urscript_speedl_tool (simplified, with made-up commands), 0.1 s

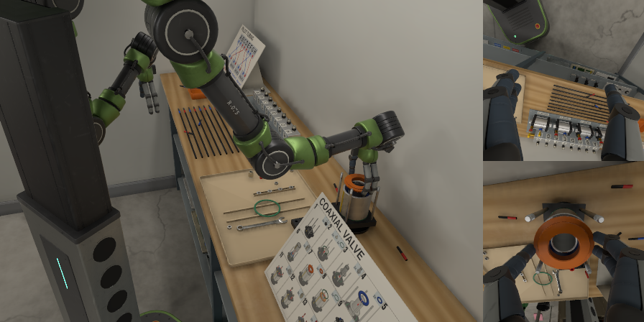R 373 748 1026, 0 100 0, 25 0 -97, 85, tips 0 -51 145, 12 51 147, -12 51 147. L -339 643 1368, 0 100 0, -46 0 89, 126, tips 0 75 145, 12 -74 147, -12 -74 147. Base. Camera 1780, 0 55 83, 100 -1 0

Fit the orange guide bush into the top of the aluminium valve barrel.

right: speedl(in_tool([0.003, -0.003, 0.017, -0.04, 0.04, 0.00]), a=5)
right: rq_move(113)
right: set_thumb([0.000, 0.000, 0.000])
right: set_index([0.000, 0.000, 0.000])
right: set_middle([0.000, 0.000, 0.000])
left: speedl(in_tool([0.000, 0.000, 0.000, 0.00, 0.00, 0.00]), a=5)
left: rq_move(0)
left: set_thumb([0.000, 0.000, 0.000])
left: set_index([0.000, 0.000, 0.000])
left: set_middle([0.000, 0.000, 0.000])
set_base([0.000, 0.000, 0.00])
